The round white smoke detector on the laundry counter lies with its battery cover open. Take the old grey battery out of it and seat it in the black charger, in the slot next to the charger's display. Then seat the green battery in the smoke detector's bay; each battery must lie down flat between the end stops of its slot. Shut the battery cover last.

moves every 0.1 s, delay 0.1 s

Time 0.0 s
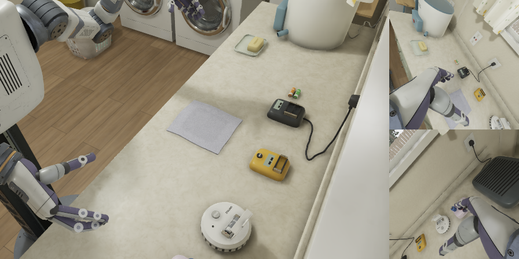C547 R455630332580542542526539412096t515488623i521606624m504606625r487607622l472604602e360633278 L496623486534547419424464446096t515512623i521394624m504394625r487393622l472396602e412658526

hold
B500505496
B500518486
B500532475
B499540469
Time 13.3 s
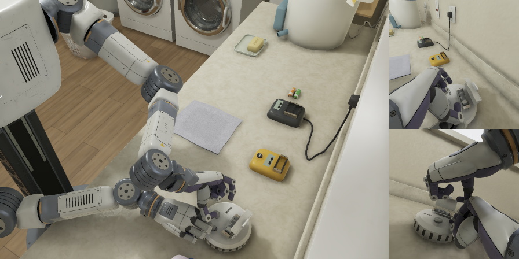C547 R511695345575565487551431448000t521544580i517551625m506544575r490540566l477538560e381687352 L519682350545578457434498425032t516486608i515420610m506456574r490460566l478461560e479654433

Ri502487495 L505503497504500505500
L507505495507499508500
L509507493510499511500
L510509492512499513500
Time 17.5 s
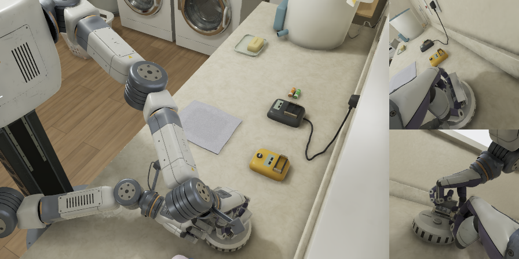C547 R512695345575565487551431448000t521544580i517548625m506544575r490540566l477538560e381687352 L525690345516598486435500424027t517482608i516423608m506455563r490458556l478458551e473633410

L498494503e509494507
Ri506479489 L497496502e507496506
Ri506478489 L499498502
hold
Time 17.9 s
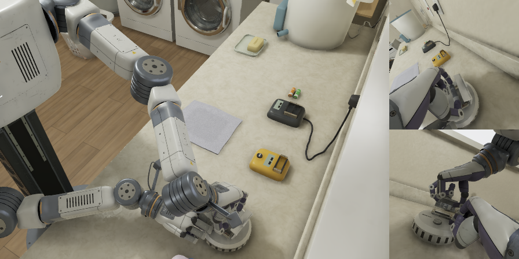C547 R512695345575565487551431448000t521544580i517549625m506544575r490540566l477538560e381687352 L524687347516598486435500424027t518481608i516423608m506455563r490458556l478458551e475632413

Ri506477488
Ri506478489
Ri506477489
hold
hold
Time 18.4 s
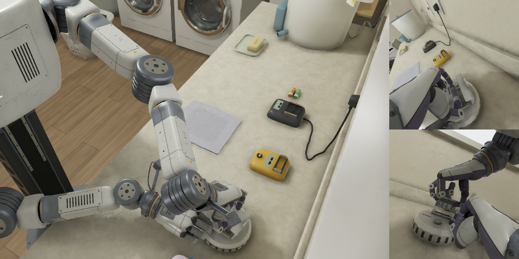C547 R512695345575565487551431448000t521544580i517548624m506544575r490540566l477538560e381687352 L523687347516598487435500424027t518481608i516423608m506455563r490458556l478458551e476632413

Ri505480490 L501502499
Ri505480490
hold
hold
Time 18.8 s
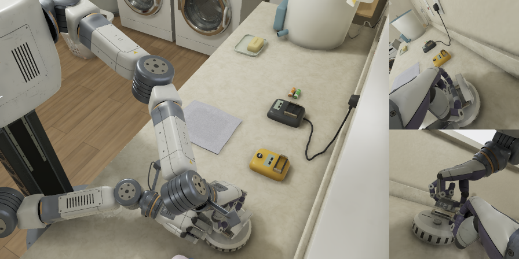C547 R512695345575565487551431448000t521544580i517547624m506544575r490540566l477538560e381687352 L523687347516598487435500424027t518481608i516423608m506455563r490458556l478458551e476632413

R500512499 L501499499
R501507498 L500496500499499500500t499480491i503520492r500499500
R502502497 L499491501498499499500t499482492i503518493
R502498497 L499487503497500498500t499484493i503517494
